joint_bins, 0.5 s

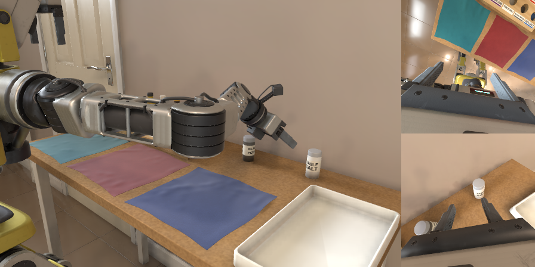R joints 109 92 -111 107 -135 59 64, 474 -553 115, 63 -44 -64, -57 -82 0, 60. L joints 132 31 -72 102 139 -115 89, 260 103 375, 0 0 -100, 0 -100 0, 110. Torso joints 332. Base. Camera -367 -769 426, 82 47 -33, 50 -87 0

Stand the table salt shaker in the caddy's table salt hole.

116 115 126 84 132 105 124 139 128 128 128 128 128 128 128 255 128 128 128 128
